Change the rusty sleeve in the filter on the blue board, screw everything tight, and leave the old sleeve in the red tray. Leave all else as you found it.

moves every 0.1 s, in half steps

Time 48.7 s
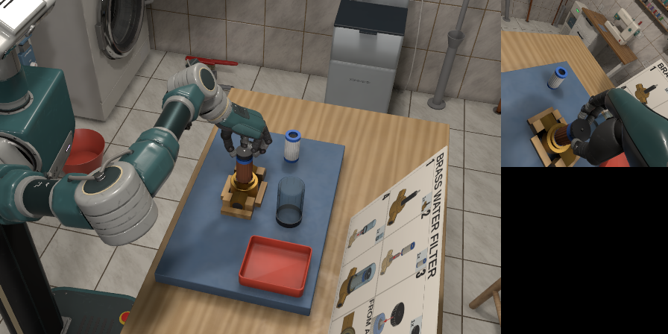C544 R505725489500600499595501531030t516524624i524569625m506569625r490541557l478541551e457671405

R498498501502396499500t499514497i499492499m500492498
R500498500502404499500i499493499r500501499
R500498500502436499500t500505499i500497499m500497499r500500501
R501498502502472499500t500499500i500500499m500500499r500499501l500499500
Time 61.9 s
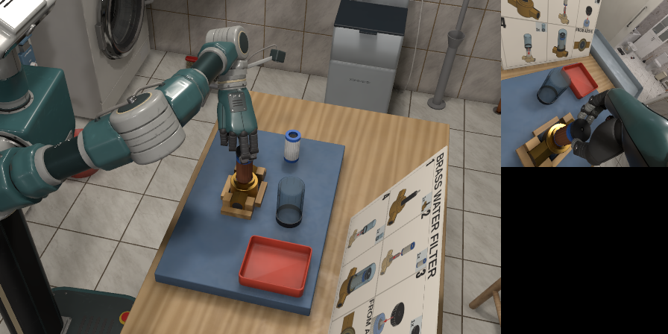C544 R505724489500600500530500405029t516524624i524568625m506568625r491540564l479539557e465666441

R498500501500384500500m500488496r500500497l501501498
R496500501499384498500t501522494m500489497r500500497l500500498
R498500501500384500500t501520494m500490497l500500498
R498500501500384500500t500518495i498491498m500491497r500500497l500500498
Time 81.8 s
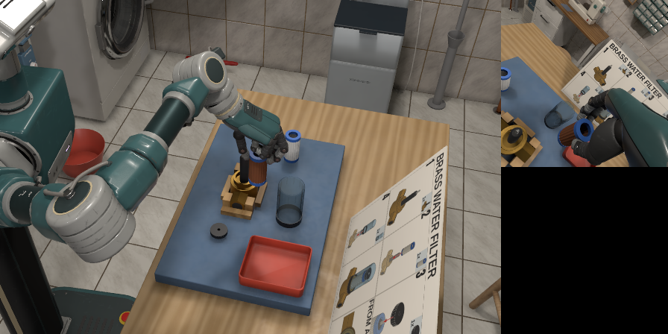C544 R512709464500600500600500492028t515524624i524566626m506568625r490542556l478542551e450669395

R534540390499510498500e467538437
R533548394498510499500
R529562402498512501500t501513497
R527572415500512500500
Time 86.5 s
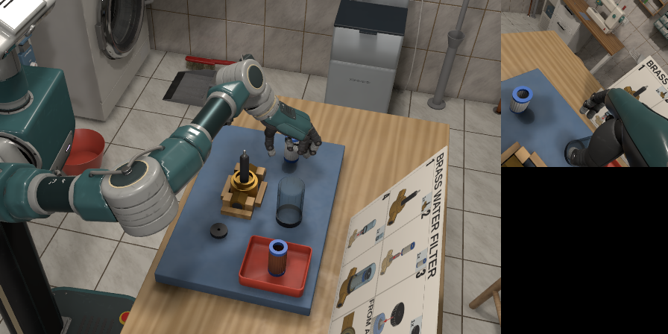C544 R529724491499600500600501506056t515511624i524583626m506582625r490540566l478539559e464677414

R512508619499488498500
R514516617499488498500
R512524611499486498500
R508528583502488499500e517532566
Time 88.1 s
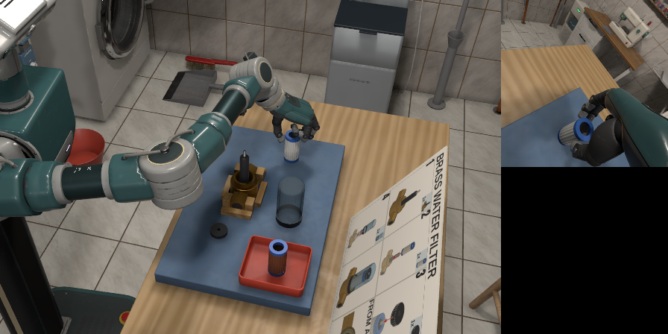C544 R533741518500600500598500518033t515523624i523570625m506570625r490540566l479539560e473690438

R498500501t500499500i500499500m500499500r500500499l500499500
Rt500498500i500500501m500499500
Rt500512498i499491499m500491498r500500499l500500499
Rt502529491i498484496m499485495r500500497l501500498
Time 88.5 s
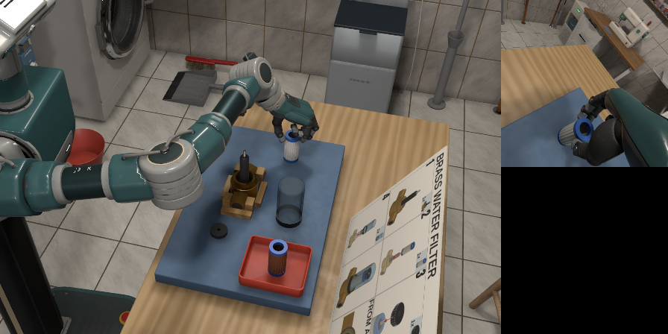C544 R533741518500600500598500518029t515524624i523568625m506569625r490540565l479539559e473690438

Rt504537486i498481494m499482493l501500497
R498490501t503533487i498484494m499483493r500500497l501501497
R496476501t503532488i498483494r500500497l501500497
R490444495t503529490i498485495m500484494r500500497l500500498
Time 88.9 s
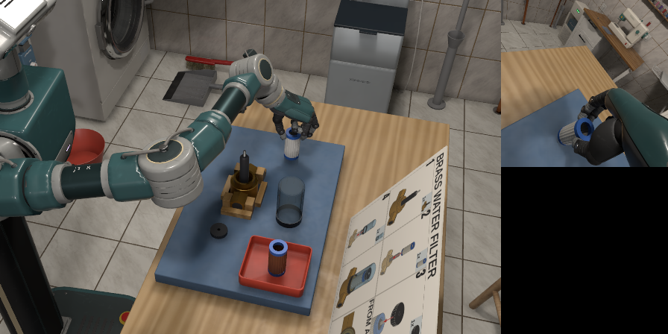C544 R533738518500600500598500518027t515526624i523567625m506569625r490540561l479539555e472689438

R481412485t502525491i499487496m500486495r500500497l500500498
R465396467t502523493i499489497m500488496r500501497l500500498
R450398450t501520495i499490498m500490497l500501498
R438408437500502500500t501517495i499492498r500501498
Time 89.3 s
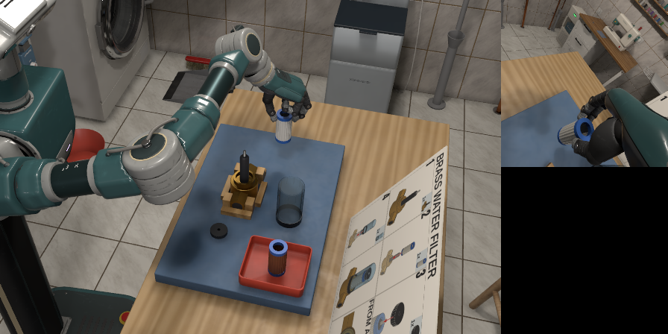C544 R525717510500600500598500518028t515525624i524568625m506569625r490541558l479540552e469679431

R429418429t501516496m500491497l500501499
R423434423t501514496i499493498r499501499l500501499
R422446419t501515496
R432468433t501517496r499501499l500501499
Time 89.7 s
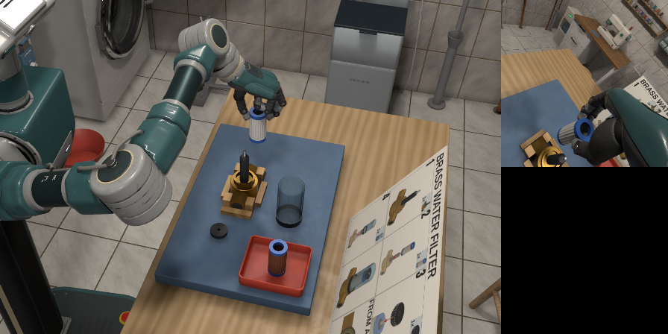C544 R510704494501600501598499517028t515525624i524567625m507569625r490542557l478541551e461671414

R448492451t502520495i499491498m499490497r500501499
R472508475t502521494m499489496
R489512493
Rt502520494r500501500
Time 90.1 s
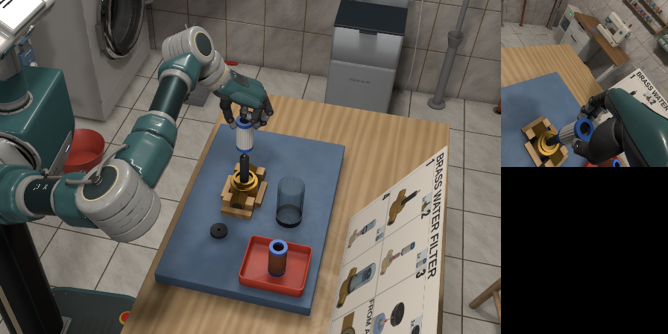C544 R505705489500600500598500517028t515525624i524568625m506569625r490542556l478541551e458671406

Rt502519495
R497500503
hold
Rt501518495m500490497
R499500502
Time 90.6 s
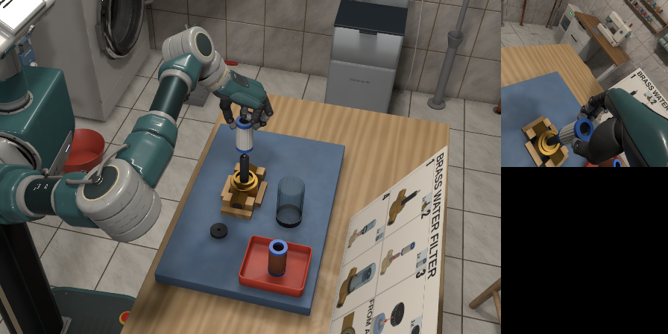C544 R505706489500600500598500517028t516525624i524568625m506569625r490543556l478541551e458671406

hold
R499502502t501517496i499492498
Rm500491497
hold
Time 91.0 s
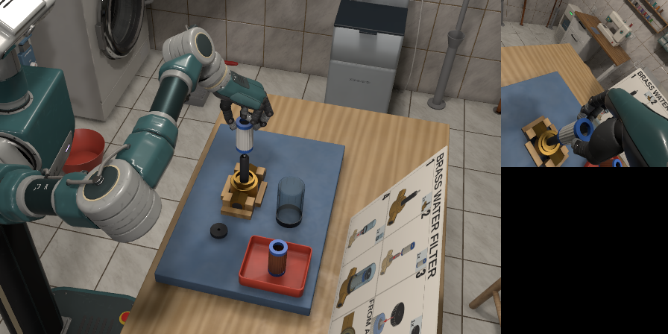C544 R505706489500600500598500517028t516525624i524567625m506569625r490543556l478541551e458671406

Rt501517496i499493498
hold
R499500502t501516496
R499504502
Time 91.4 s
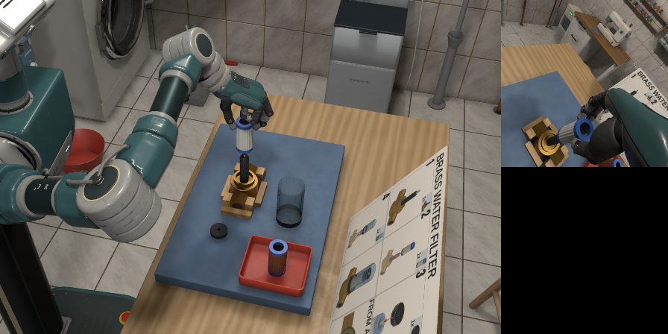C544 R505706489500600500598500517028t516525624i524567625m507569625r490543556l478541551e458671406

R498512501
R496522501
R497530503
R499534502
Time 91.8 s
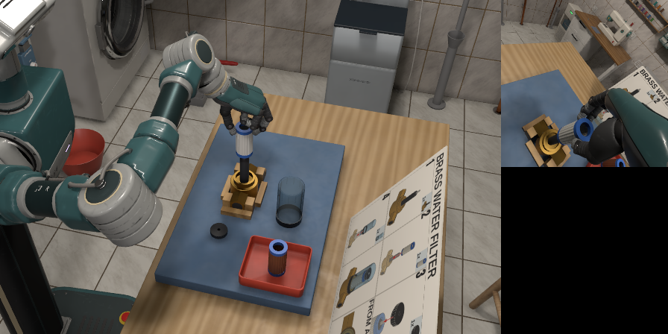C544 R505710489500600500598500518028t516525624i524567625m507569625r490543556l478541551e458673405

R499536502
R497542503
R497550505
R499556504
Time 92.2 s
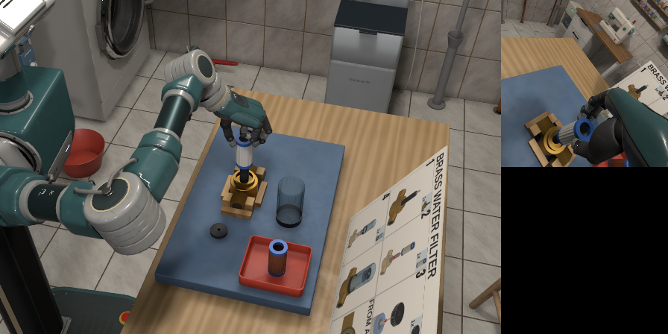C544 R505719489500600500598500517028t516525624i524567625m507568625r490543556l478541551e460677404

R499556502
R499548502
R497536503
R499522502
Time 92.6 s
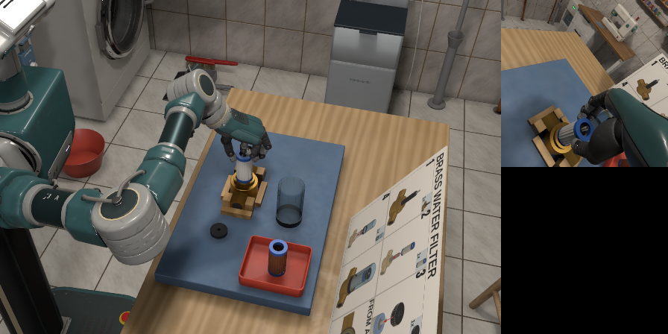C544 R505729489500600500598500517028t516525624i524567625m507569625r490543556l478541551e461682404

R499512502t501510497i499496499m500495498
R499506502t500502500i500499500m500499500
Rt500499500i500501500m500501500
Rt500499500i500501500m500501500
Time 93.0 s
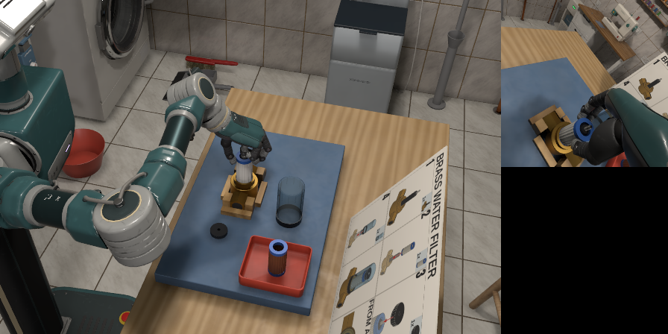C544 R505731489500600500598500517031t516523624i524568625m507569625r490543556l478541551e461683404

Rt500498500i500502500m500502500
Rt500498500i500503500m500503500
Rt500493500i500508500m500507500r500499502l500499501
Rt500489500i500512500m500511500r500497504l500499503
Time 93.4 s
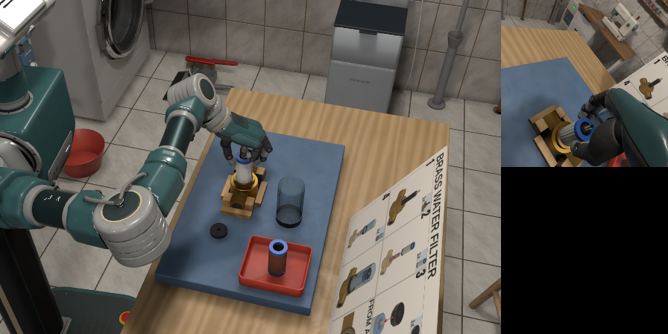C544 R505731489500600500598500517038t516520624i524573625m507573625r490543556l478541551e461683404

Rr500498506l501497504
Rr500499504l501499505
hold
R499496502r500500502l500500503
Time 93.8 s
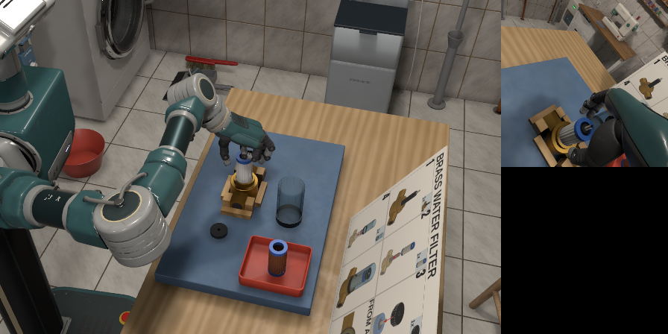C544 R505731489500600500598500517056t515511624i524582625m507582625r490541562l479539556e461683404

R499482502499496498500r500500502
R499466502499492498500r500500502l500500502
R497448503500490500500r500500502
R495440497500488500500r500500502
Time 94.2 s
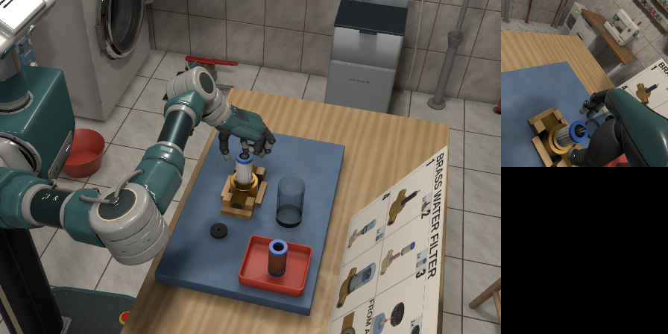C544 R505725489500600500598500522057t515511624i524582625m507582625r490541564l478539559e460681403

R487450479500488500500l501500501
R476470455500488500500
R463498425500488500500
R456526407498486501500
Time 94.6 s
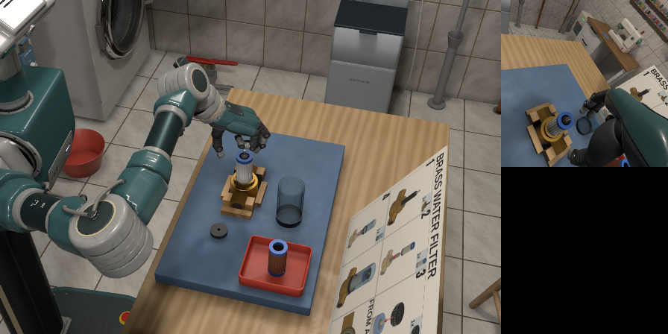C544 R500718480501600500595499531057t516511624i524582625m507582625r490541566l479539560e454680393

R456556407498486501500
R462576420500486500500
R470594442500488500500
R480600462498488501500e458554456
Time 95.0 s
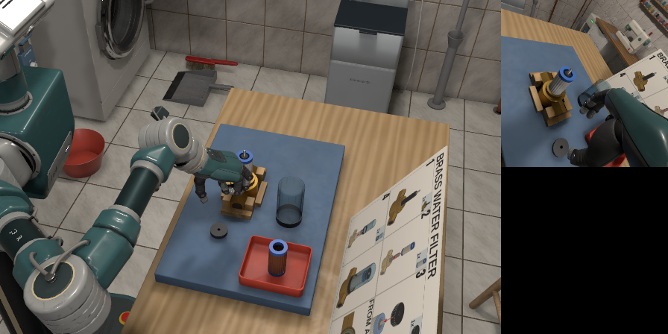C544 R492733463501600500592499540057t515511624i524582625m507582625r490541566l479539560e440692376

R489582483498490501500
R494554493500492500500
R496526499
R498508501
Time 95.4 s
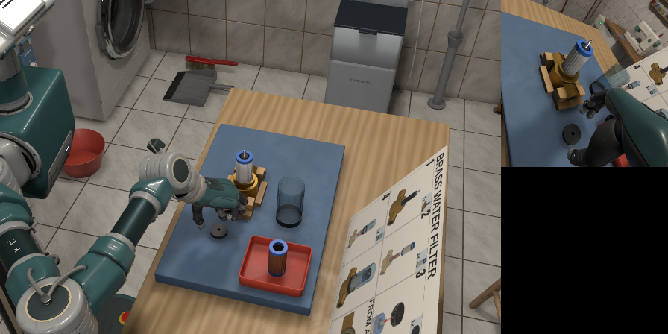C544 R491746460500600500589500545057t516511624i524582625m507582625r490541566l479539560e437699373

hold
hold
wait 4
R499516502t499504500i500497500m499497500
R499534502t500505500i500498500m499498500
